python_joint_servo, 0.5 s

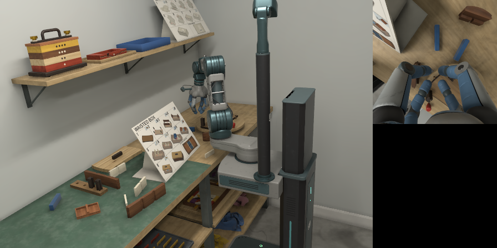R joints 6 46 4 104 -17 67 55, 486 -259 175, 13 2 -99, -1 -100 -2, 28, tips 0 -24 157, 23 0 157, 0 23 158, -24 0 158. Torso joints 577. Base. Camera -485 1410 817, 50 -79 -35, -86 -51 -9
arm.servo_j([0.096, 0.801, 0.071, 1.816, -0.297, 1.168, 0.967])
arm.gripper.move(0.028)
arm.move_thumb(0.000, -0.024, 0.157)
arm.move_index(0.023, 0.000, 0.157)
arm.move_middle(0.000, 0.023, 0.158)
arm.move_ring(-0.024, 0.000, 0.158)
torso.move(0.577)
base.move(0.000, 0.000, 0.000)

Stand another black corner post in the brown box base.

arm.servo_j([-0.087, 0.901, -0.309, 2.119, -0.372, 1.251, 1.131])
arm.move_thumb(0.000, -0.023, 0.157)
arm.move_index(0.023, 0.000, 0.158)
arm.move_ring(-0.023, 0.000, 0.158)
